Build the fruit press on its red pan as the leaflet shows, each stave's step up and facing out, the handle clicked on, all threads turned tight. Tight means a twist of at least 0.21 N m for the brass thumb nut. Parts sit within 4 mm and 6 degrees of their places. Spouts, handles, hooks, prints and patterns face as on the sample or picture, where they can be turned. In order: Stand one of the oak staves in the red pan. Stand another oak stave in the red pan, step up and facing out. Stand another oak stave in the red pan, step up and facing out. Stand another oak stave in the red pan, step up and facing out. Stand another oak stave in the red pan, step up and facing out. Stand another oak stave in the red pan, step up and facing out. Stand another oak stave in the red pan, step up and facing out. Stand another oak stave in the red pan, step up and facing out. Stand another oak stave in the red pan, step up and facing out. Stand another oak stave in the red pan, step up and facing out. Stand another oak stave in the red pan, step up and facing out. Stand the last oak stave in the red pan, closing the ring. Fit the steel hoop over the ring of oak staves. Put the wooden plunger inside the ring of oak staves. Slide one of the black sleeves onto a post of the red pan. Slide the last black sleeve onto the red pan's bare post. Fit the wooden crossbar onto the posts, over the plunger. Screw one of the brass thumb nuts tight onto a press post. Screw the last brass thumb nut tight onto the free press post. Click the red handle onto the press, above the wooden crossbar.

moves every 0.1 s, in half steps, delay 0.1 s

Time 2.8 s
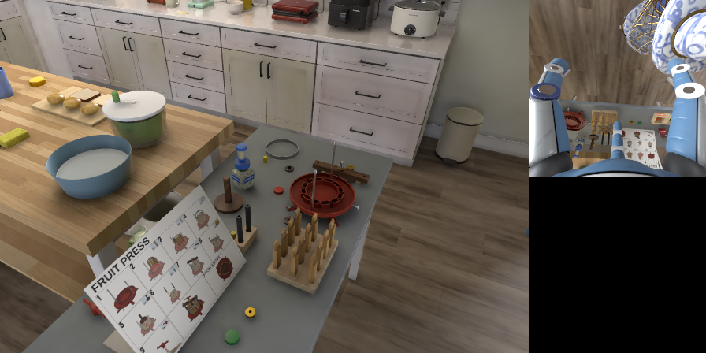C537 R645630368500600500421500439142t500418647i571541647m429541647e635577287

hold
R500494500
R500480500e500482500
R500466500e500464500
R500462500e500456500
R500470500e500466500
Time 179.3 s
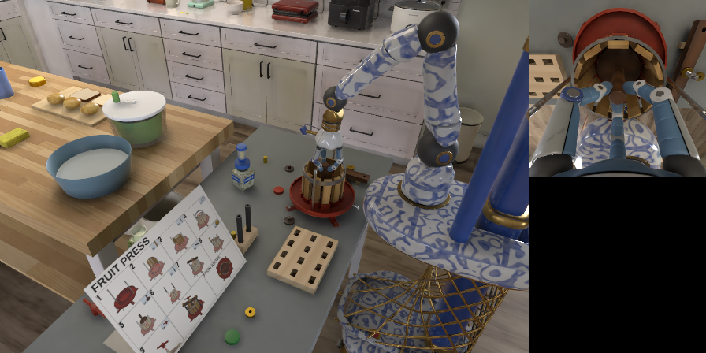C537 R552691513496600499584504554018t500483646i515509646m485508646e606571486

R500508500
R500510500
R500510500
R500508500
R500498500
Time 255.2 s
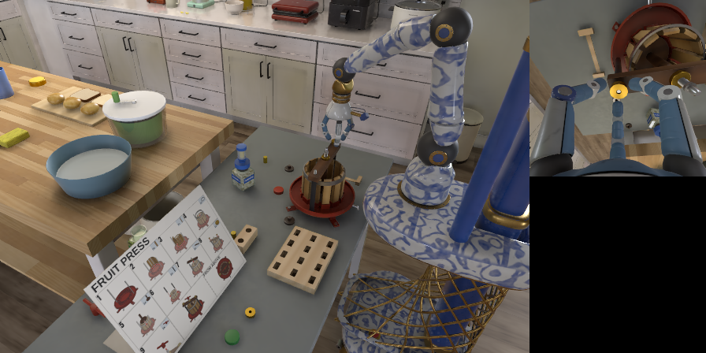C537 R563677534501600500413501451038t500473647i524513647m477513646e615570489

R500500498500384500500
R500500498500384500500
R500500498500384502500t500502500i498499500m501499500
R500502500500384502500t500506500i495498500m504498500
R502502500502384500500
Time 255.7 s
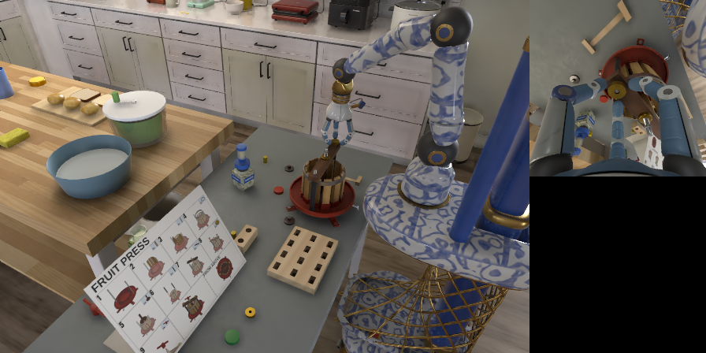C537 R563677534500600500501500400037t500474647i523513647m477513646e615570489

R502504500502398500500t500506500i495498500m504498500
R500502498500418500500t500506500i496497500m504497500
R500500498500450500500t500501500i496497500m504497500
Ri496497500m504497500
R502500498t500500499i500500499m502499500
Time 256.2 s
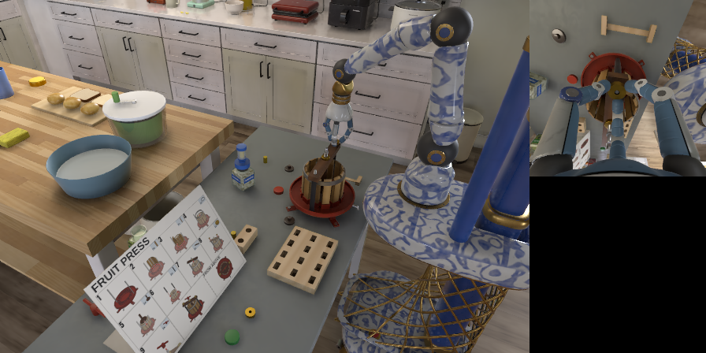C537 R563677534500600501566500425025t500479648i517510647m483510647e615570489

Rt500509497i494496497m506497497
Rt500515494i487493493m512494493
R500500500500522500500t500515494i486492493m513493493
R500500500500552500500t500515494i486491493
R500500500500582500500t500515493i485490491m514491492
R500500500498602500500t500514494i486492493m512491493
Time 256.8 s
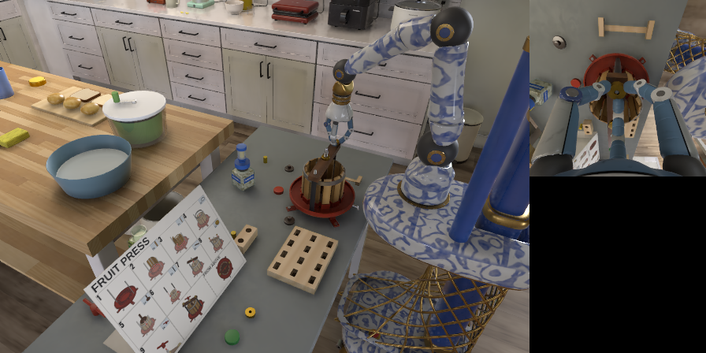C537 R563678534500600501552501415021t500480647i516509646m485510646e615570489

R500500502498614500500t500515493i485491491m513489492
R500500502500616500500t500516493i483490491m515488491
R502500502500616500500i483489490
R502500502498618500500
R502500502498618500500m515487490
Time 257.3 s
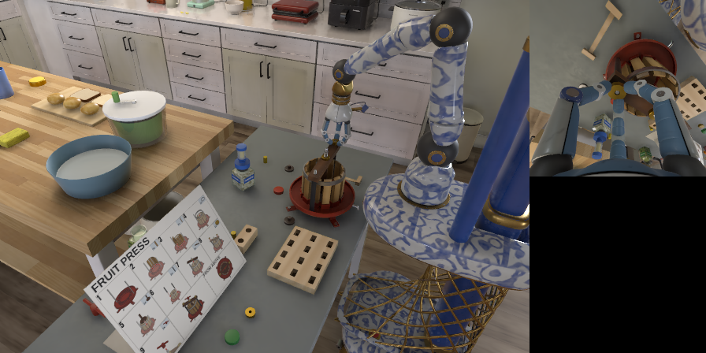C537 R563678534500600501457501410021t500481647i515510646m485510646e615570489

R502500502500616500500
R502500502500616500500
R502500502500618500500
R504500502498618500500
R504500502498618500500
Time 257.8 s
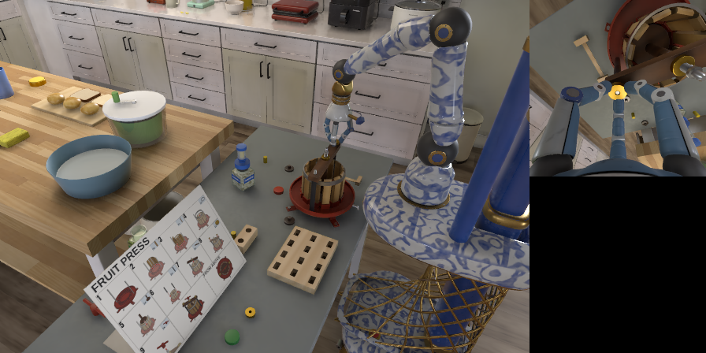C537 R563678534500600501400500495021t500482647i516510646m485510646e615570489

R504500502500616500500
R504500502500616500500i483488490m514486490
R504500500500618500500
R504500500498618500500e496500494
R504500500498616500500m513485491
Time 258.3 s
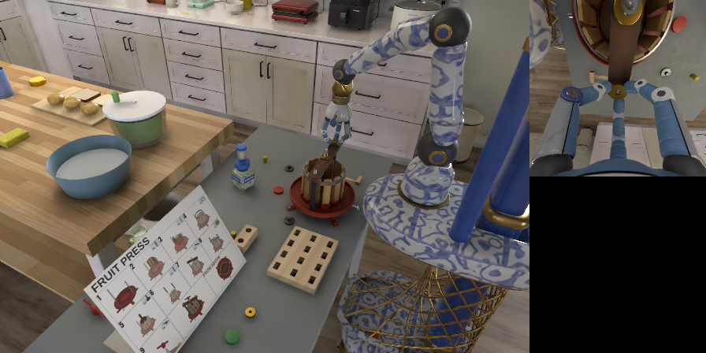C537 R563678534500600501447500585021t500481647i516510646m486510646e615570489

R504500500500616500500
R504500500500618500500
R504500498500618500500
R502500498500616498500
R502500498500616498500
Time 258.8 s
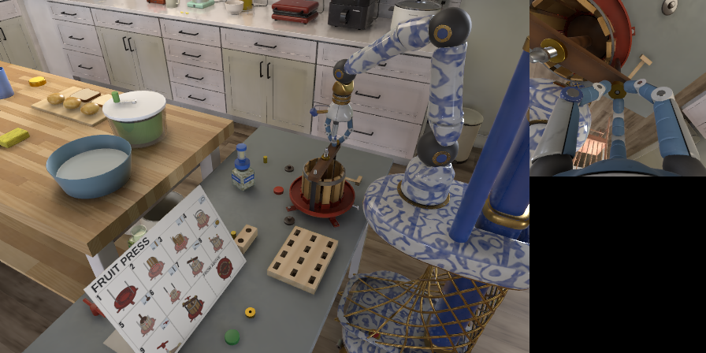C537 R563678534500600500549500587021t500481647i517509646m486510646e614570489

R502500498500616500500
R502500498500616500500
R500500498500618500500m512486491
R500500498498616500500t500514494i485491492m511490493
R500498500498602500500t500506497i494496497m505495497
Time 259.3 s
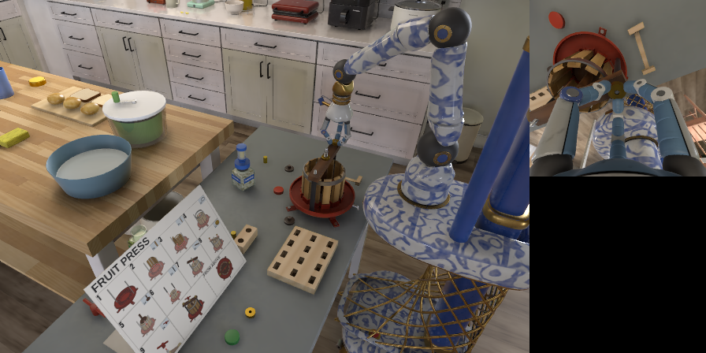C537 R563678534500600501600500500021t500480647i516509646m485509646e614570488

R500496500500582498500t500499500i501500500m500501500
R500496500500550498500t500499500m499500500
R500498500500520500500t500499500i502501500m499500500
Rt500498500i502501500m498500500
Rt500496500i504502500m496502500
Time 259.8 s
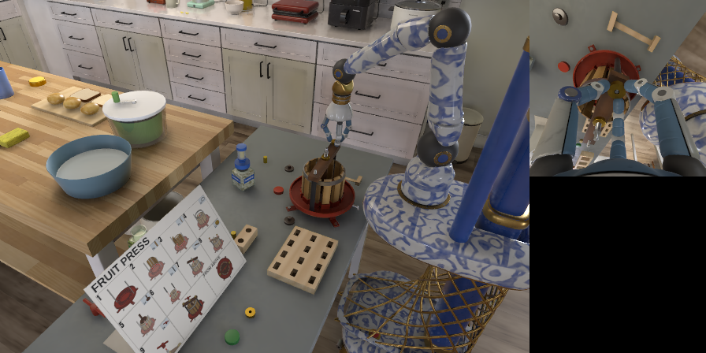C537 R563677534500600500582500443025t500478648i518510647m484511646e614570488

Rt500494499i505503500m493503500
R500498500500486500500t500496499i504503500
R500498500500460500500
R500500502500430500500
R502500502500406500500
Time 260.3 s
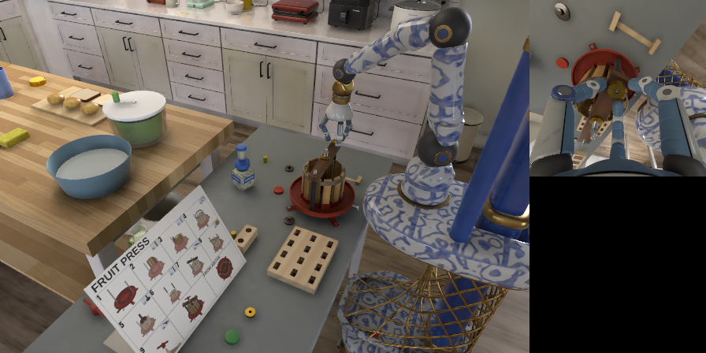C537 R563677534500600500589500454038t500472647i523513647m477514646e614570488

R502500500500390500500
R502498500500384500500
R500498502500384500500
R500500502500384502500
R502500500500384502500
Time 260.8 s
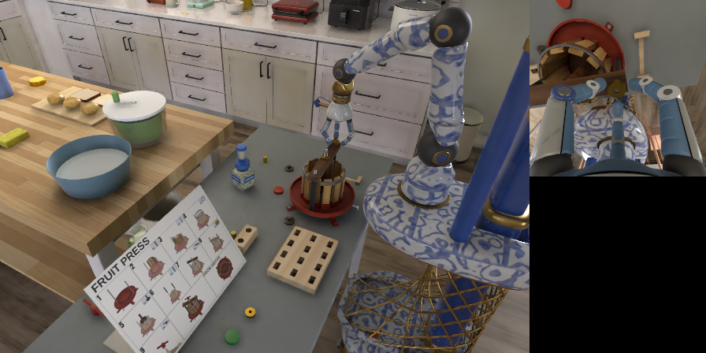C537 R563677534501600500588499547039t500472647i523513647m477514646e614570489

R502500500500382500500
R500500502500382500500
R498500502500384500500
R500500500500384500500
R500500500500384500500
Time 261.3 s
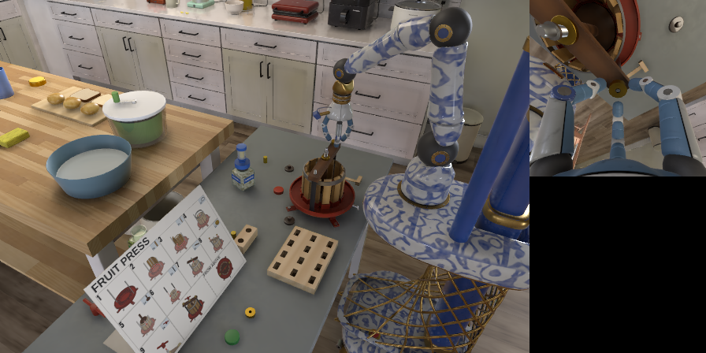C537 R563677534500600500502500600039t500472647i523513647m477514646e615570489

R500498500500384500500
R500498502500384500500
R498500500500382500500
R498500500500382500500
R498500500500384500500
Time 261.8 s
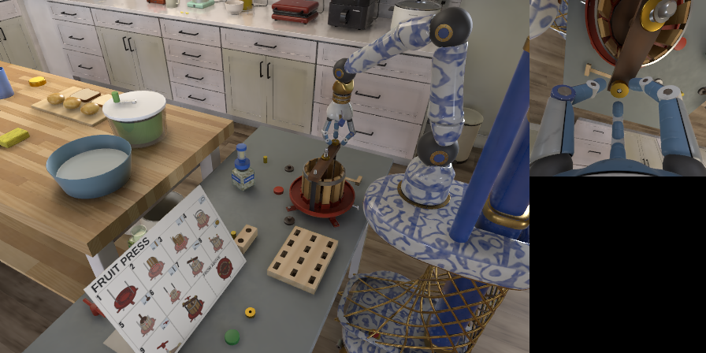C537 R563677534501600500414500550039t500472647i523513647m477514646e615570489

R500500500500384500500
R500500500500384500500
R498500498500384500500
R500498498500384500500
R500498498500382500500
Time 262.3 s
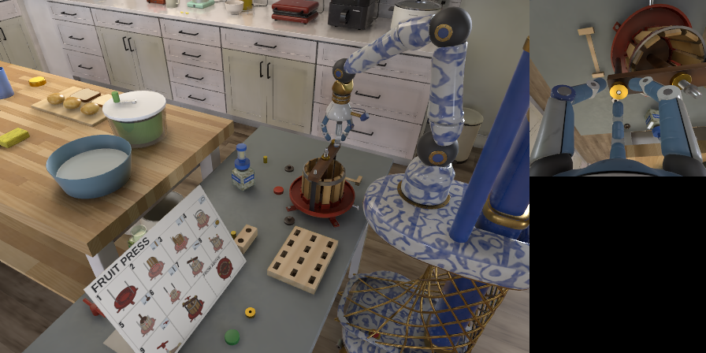C537 R563677534501600500414501449039t500472647i523513647m477514646e615570489

R500500498500382502500
R500502500500384502500
R500502500502384500500t500505500i495498500m504497500
R502502498502384500500
R502502498500392500500t500505500i496497500
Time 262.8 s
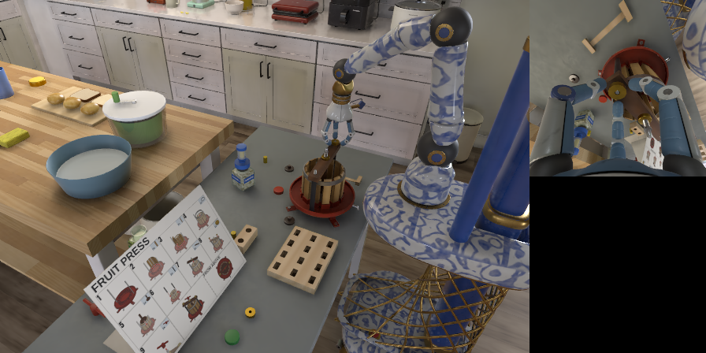C537 R563678534500600500503500400037t500473647i523513647m477514646e615570490

R502502500500410500500t500505500i496497500m504498500
R500502500500436500500t500503500i496497500m504498500
R500500498500468500500t500500499i495498500m504498500
Rt500500499i495497500m500501500
Rt500504499i497499499m503499499
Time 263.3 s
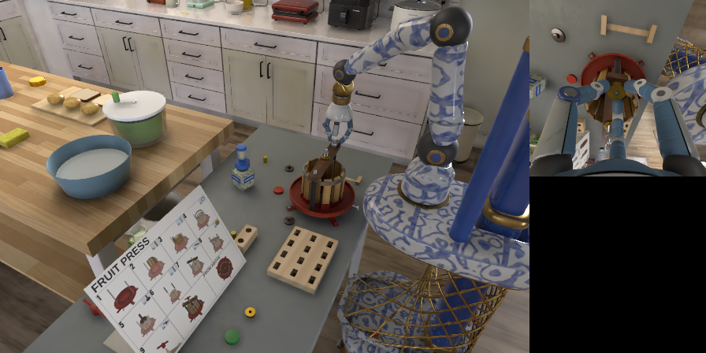C537 R563678534500600500566500425025t500477647i516509647m482510647e615570490

R500500500t500510497i491495495m509495496
R500500500500514500500i492496495
R500500500500540500500t500510496i490495494m509494495
R500500500500570500500t500511496i489494494m510493495
R500500502500596500500t500511495i488493493m511493494
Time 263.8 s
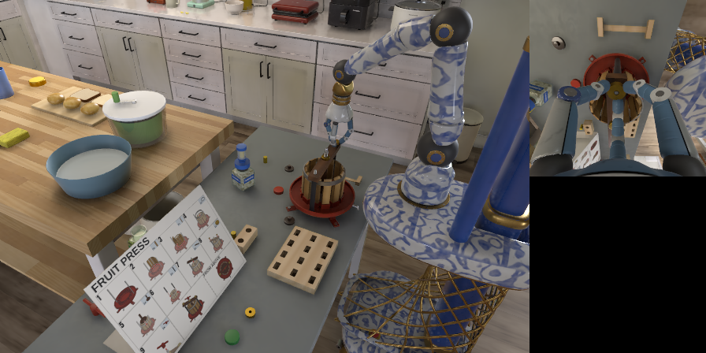C537 R563678534500600500551500414023t500479647i515509646m484510646e615570490

R500498502500610500500t500512495i488492493m512492493
R500498502500616500500t500513494i486491492m514491492
R500498502500616500500t500514494i484489491m516489491
R500498502498618500500i484489490m517489490
R502498504498618500500
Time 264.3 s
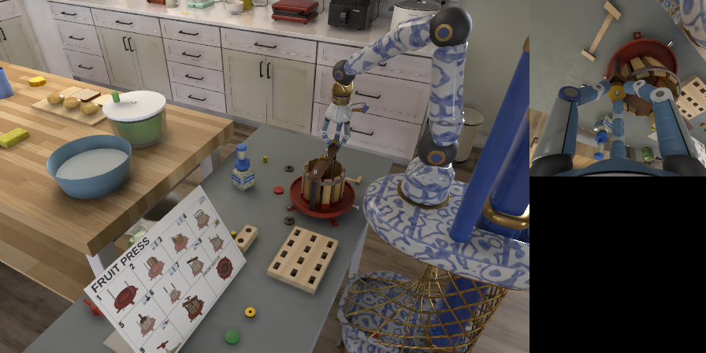C537 R563678534500600501454501411022t500480646i515509646m484510646e615570490

R502498504500616500500
R502498502500616500500
R502498502500618500500
R504498502500618500500
R504498502500616500500
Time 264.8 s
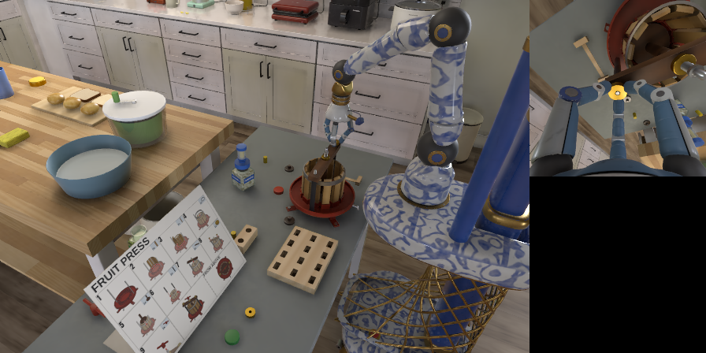C537 R563678534500600501400500497022t500481646i516509646m484511646e615570490

R504498502498616500500
R504498502498618500500
R504498502500618500500i482489489m515487491
R504498500500616500500
R504498500500616500500
